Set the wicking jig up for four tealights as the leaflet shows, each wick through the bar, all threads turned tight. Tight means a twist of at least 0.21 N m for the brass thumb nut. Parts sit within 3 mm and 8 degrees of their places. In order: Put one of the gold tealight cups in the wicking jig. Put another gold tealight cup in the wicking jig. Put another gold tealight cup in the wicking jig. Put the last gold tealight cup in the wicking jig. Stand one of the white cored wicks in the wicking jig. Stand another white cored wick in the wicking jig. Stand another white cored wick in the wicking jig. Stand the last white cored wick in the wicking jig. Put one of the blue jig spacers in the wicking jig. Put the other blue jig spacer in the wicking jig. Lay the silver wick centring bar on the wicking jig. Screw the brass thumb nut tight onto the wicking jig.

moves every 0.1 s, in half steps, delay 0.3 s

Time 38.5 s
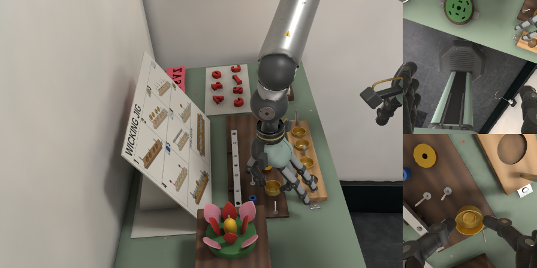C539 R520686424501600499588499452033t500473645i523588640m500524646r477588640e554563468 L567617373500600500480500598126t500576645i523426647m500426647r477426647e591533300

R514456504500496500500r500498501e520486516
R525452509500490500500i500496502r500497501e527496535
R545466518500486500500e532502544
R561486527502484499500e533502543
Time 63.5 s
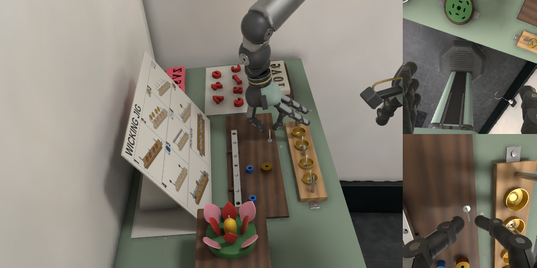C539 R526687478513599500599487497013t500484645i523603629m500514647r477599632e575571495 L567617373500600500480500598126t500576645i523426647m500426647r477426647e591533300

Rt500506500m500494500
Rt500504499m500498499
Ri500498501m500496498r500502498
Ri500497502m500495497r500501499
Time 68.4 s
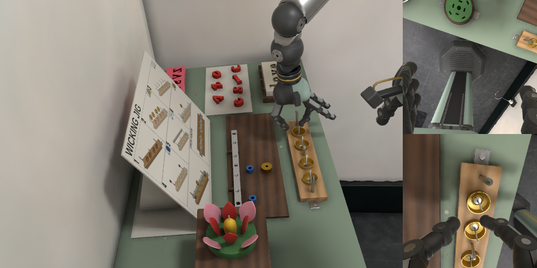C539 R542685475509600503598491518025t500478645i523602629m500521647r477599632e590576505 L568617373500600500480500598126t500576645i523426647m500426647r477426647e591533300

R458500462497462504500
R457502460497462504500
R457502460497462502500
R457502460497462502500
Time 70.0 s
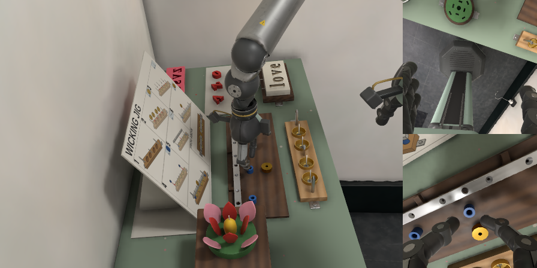C539 R509687449501600502539498592026t500477645i523603629m500521647r477599632e558566476 L567617373500600500480500598126t500576645i523426647m500426647r477426647e591533300

R503526501
R502526499t500502500m500497500r500503497
R502520499t500506500m500494500
R502510499
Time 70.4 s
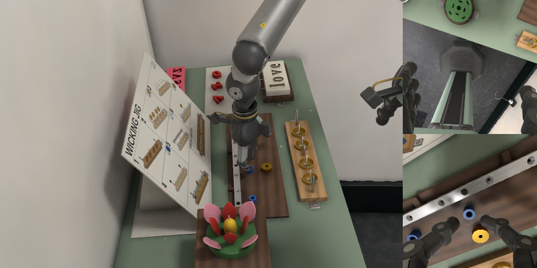C539 R509689449501600502540497592026t500477645i523603629m500521647r477599632e558567476 L567617373500600500480500598126t500576645i523426647m500426647r477426647e591533300

R503504498t500505500m500494500r500504496
Rt500506500m500494500
Rt500501499m500498499
R502496499t500504498i500499501m500494497r500504497
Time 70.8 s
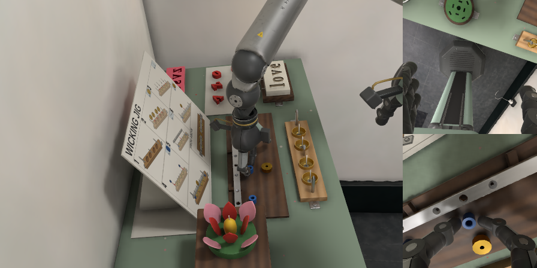C539 R509694450501600502540497592018t500481645i523603629m500517647r477598633e556569475 L567617373500600500480500598126t500576645i523426647m500426647r477426647e591533300

R502492499t500506497i500494505m500489495r500501499
R502484499t500509496m500486494r500497503
R503474498t500508497i500494505r500493505
R503466498i500494505r500494505
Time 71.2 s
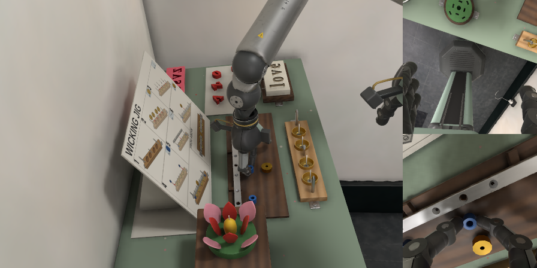C539 R509694450501600502540497592015t500483645i523603629m500515647r477599633e556570475 L567617373500600500480500598126t500576645i523426647m500426647r477426647e591533300

R502468499i500494505r500493505
R503476501i500493505r500493504
Ri500494504r500494504
R502496499r500494504
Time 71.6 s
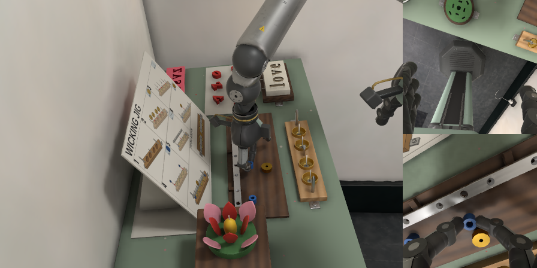C539 R509690450500600502540498592013t500484644i523596635m500514646r477594636e558567476 L567617373500600500480500598126t500576645i523426647m500426647r477426647e591533300

Ri500496503r500493504
Ri500496503r500496502
R504496500500502500500
R510494506500510500500i500501499r500498501
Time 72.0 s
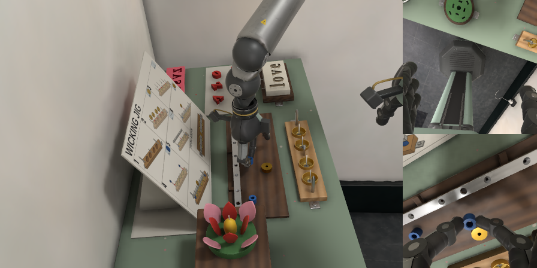C539 R509687450501600502540498592013t500484644i523589640m500514646r477588641e559565476 L567617373500600500480500598126t500576645i523426647m500426647r477426647e591533300

R519492517500520500500
R532486532500528500500
R544480546500534500500
R554478555500536500500
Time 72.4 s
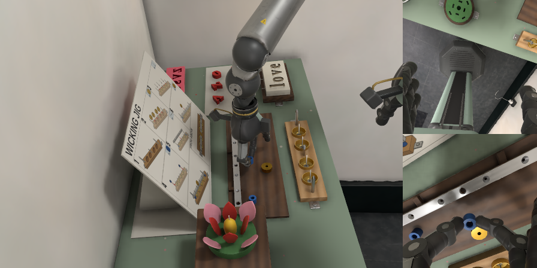C539 R510687450501600502543498590013t500484644i523586642m500514646r477583643e559565477 L567617373500600500480500598126t500576645i523426647m500426647r477426647e591533300

R557478557500536500500e565516562
R556480555502536499500e566520560
R556480558502536499500
R556480558502536499500
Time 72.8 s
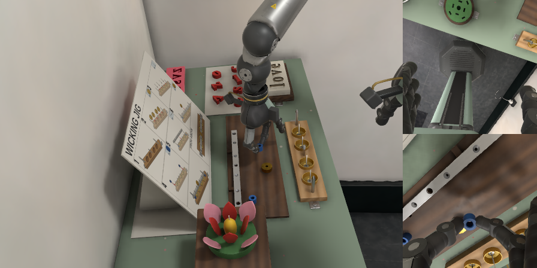C539 R518683459501600501563498578013t500484644i523584643m500514646r477581644e569566488 L567617373500600500481500598126t500576645i523426647m500426647r477426647e591533300

R557482557501536497500e568516540
R556488555502536499500e561492523
R557492557502536499500e561480514
R555494554502534499500e555476508
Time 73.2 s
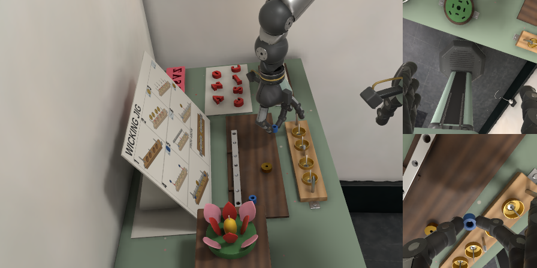C539 R530680471502600501581498558013t500484644i523584643m500514646r477581644e586571501 L567617373500600500480500598126t500576645i523426647m500426647r477426647e591533300

R553498550501534497500e548474503
R539498538499532498500
R524500523500526500500
R513504511502514499500
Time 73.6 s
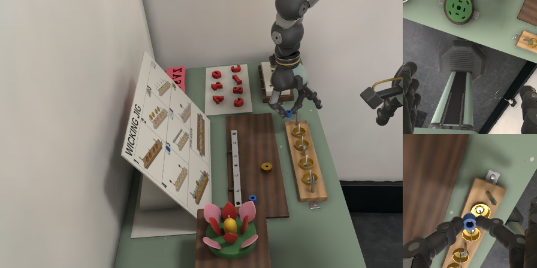C539 R542679483503600500594498535013t500484644i523584643m500514646r477581644e600568505 L568617373500600500480500598126t500576645i523426647m500426647r477426647e591533300

R506510503
R502516499
R501520497
R503528498
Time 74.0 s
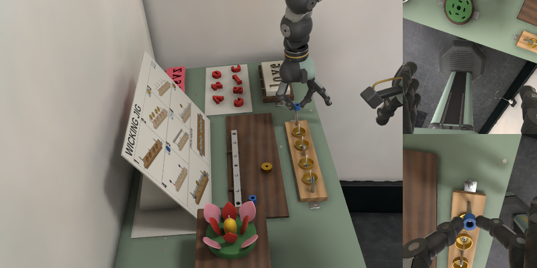C539 R547679489503600499598497517013t500484644i523584643m500514646r477581644e605565505 L568617373500600500480500598126t500576645i523426647m500426647r477426647e591533300

R502536499
R502538499
R502536499
R502526499
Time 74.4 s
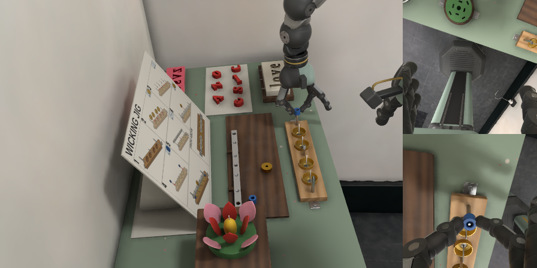C539 R547684489504600499598497517013t500484644i523584643m500514646r477581644e604568506 L567617373500600500480500598126t500576645i523426647m500426647r477426647e591533300

R502514499
R503504498
hold
hold
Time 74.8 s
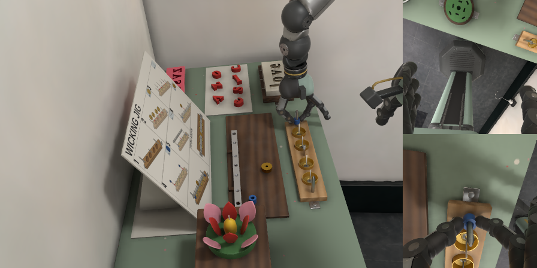C539 R547692489504600499598496518013t500484644i523584643m500514646r477581644e601574508 L567617373500600500480500598126t500576645i523426647m500426647r477426647e591533300

R502500499t500504499i500503499m500494498
R502504499t500501500i500501500m500499500
Rt500499500m500501500
Ri500498501
Rt500498500i500499500m500500499
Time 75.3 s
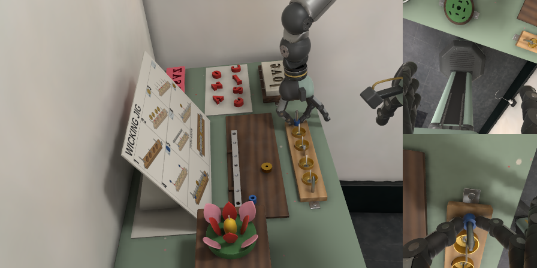C539 R547693489504600499598496518013t500484644i523584643m500514646r477581644e601575508 L567617373500600500480500598126t500576645i523426647m500426647r477426647e591533300

Rt500497500i500501500m500501499r500501499
R503498498t500494501i500504498m500504500r500504498
R503496498t500495501m500503500
R503486498t500493500i500505497m500504500r500506497
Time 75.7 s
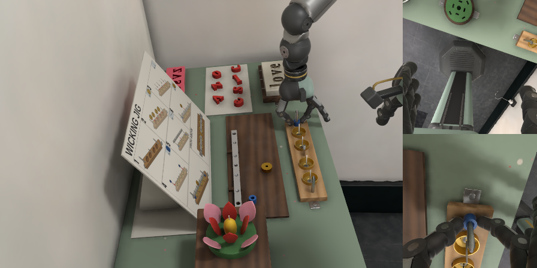C539 R547693489504600499598497517015t500483644i523583643m500516647r477581644e601575508 L568617373500600500480500598126t500576645i523426647m500426647r477426647e591533300

R502474499t500493500i500508494m500503500r500511493
R502454499t500497500i500506496r500511492
R503440498t500500501i500510492r500510493
R502438495498504501500r500510492
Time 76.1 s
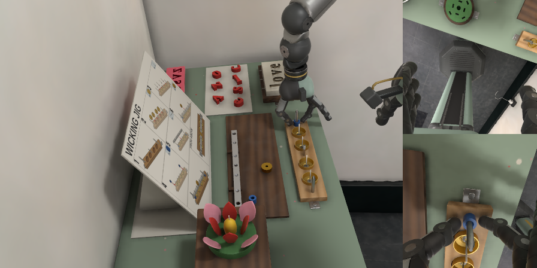C539 R547692489504600499598497518023t500479645i523588641m500519646r477585642e601574508 L567617373500600500480500598126t500576645i523426647m500426647r477426647e591533300

R499450489498508501500i500506495
R488468475500520500500t500501500i500505496
R476488456500532500500
R467500441500536500500r500501499
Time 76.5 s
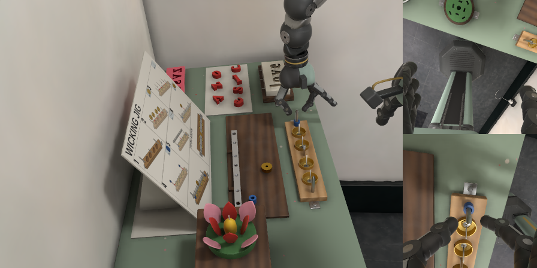C539 R547682489503600499599497516028t500476645i523595636m500521646r477598633e605567506 L568617373500600500480500598126t500576645i523426647m500426647r477426647e591533300

R462506432500536500500i500504496r500501499
R464508435500532500500i500504497
R470506443500528500500e442512482
R470506443501526502500i500504496e437456462
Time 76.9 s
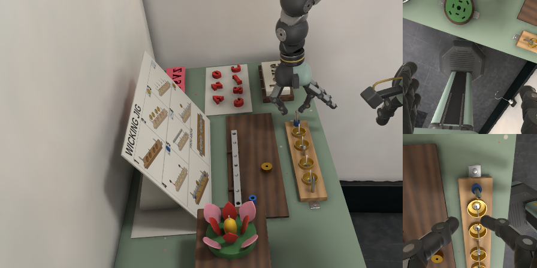C539 R542678480503600498600497496027t500477645i523599633m500521646r477602630e601571507 L567617373500600500480500598126t500576645i523426647m500426647r477426647e591533300

R465506433501528502500i500502498e424444446
R459508422500534500500
R457510419498536501500
R456512422498536501500
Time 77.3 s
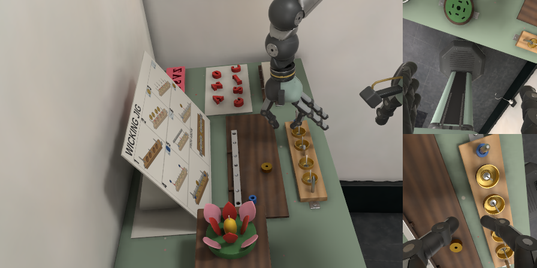C539 R534680468502600498596497474027t500477645i523602630m500521646r477603629e589574503 L567617374500600500481500598126t500576645i523426647m500426647r477426647e591533300

R459512422498536501500
R459510420498538501500
R459510420500538500500
R459510422500538500500
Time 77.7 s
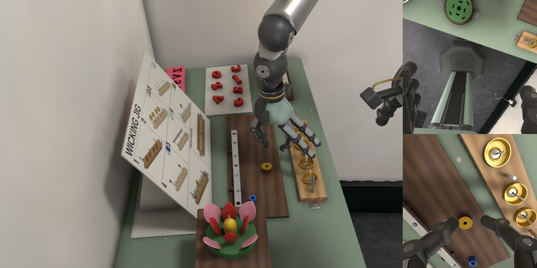C539 R525682452502600499586498449027t500477645i523603629m500521646r477603629e572568491 L567617373500600500480500598126t500576645i523426647m500426647r477426647e591533300

R458510425500538500500
R462508432499536503500
R473506448499532503500
R486502467500526500500
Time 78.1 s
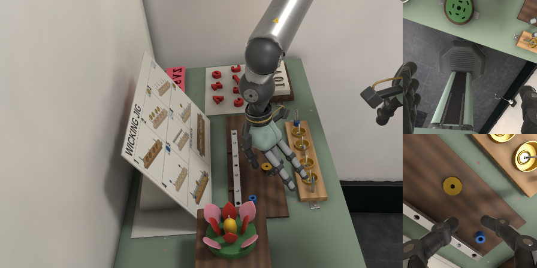C539 R515685435502600498568498427027t500477645i523603629m500521646r477603629e558568477 L567617373500600500480500598126t500576645i523426647m500426647r477426647e591533300

R496500484500516500500
hold
R502498499
hold
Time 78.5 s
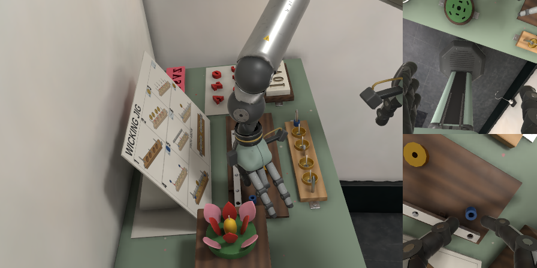C539 R508687424501600498549498413027t500477645i523603629m500521646r477603629e551570468 L567617373500600500480500598126t500576645i523426647m500426647r477426647e591533300

R502500499
R502510499
R502520499
R502526499
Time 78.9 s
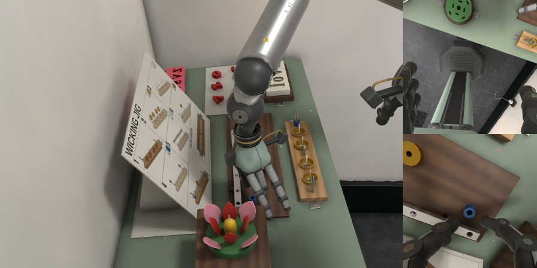C539 R508687424500600498547498412027t500477645i523603629m500521646r477603629e551570467 L567617373500600500481500598126t500576645i523426647m500426647r477426647e591533300

R502526499t500502500m500499501
R502520499t500506500m500496501
R502510499m500495500
R503504498t500506500m500494500
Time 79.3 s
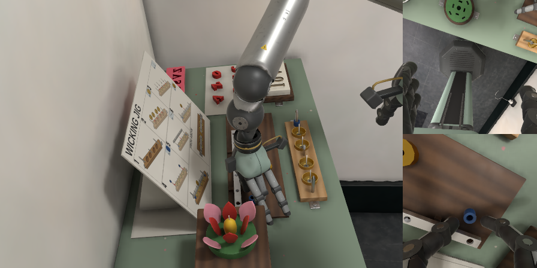C539 R508692424501600498547498412027t500477645i523603629m500521646r477603629e549572467 L567617373500600500480500598126t500576645i523426647m500426647r477426647e591533300

R503500498t500506500m500494500
Rt500506500m500494500
Rt500502499m500497499
R502492499t500504498i500497503m500492496r500497502
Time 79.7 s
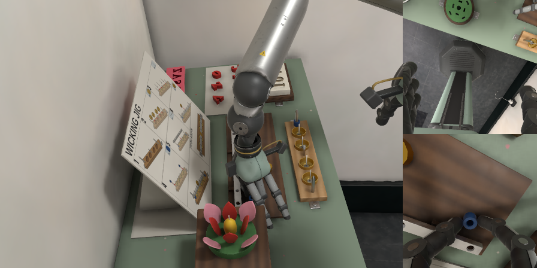C539 R508694424501600498547498412017t500482645i523603629m500517647r477603629e548574466 L567617373500600500480500598126t500576645i523426647m500426647r477426647e591533300

R502486499t500507496i500494505m500487494r500494505
R503474498t500509496i500494505m500486494r500494505
R503466498i500494505r500494505
R502468499i500494505r500494505
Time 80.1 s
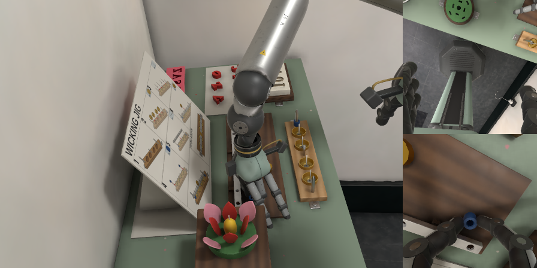C539 R508693424500600498547498412014t500484645i523602630m500515647r477601630e548574466 L567617373500600500480500598126t500576645i523426647m500426647r477426647e591533300

R502476499i500494505r500493505
Ri500493505r500493504
Rr500493504
R502498499r500493504
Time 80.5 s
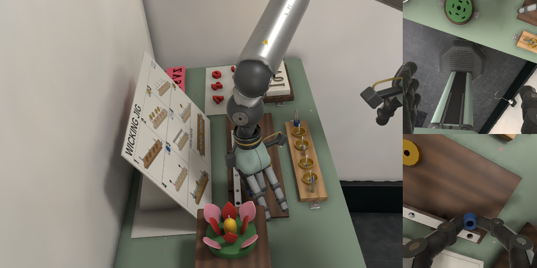C539 R508687424500600498547498412013t500484645i523595636m500515646r477594636e550570467 L568617373500600500480500598126t500576645i523426647m500426647r477426647e591533300

Ri500497502r500493504
R503496498500498500500i500497502r500493504
R511494499500490500500r500494503
R521490500500480500500e507496508
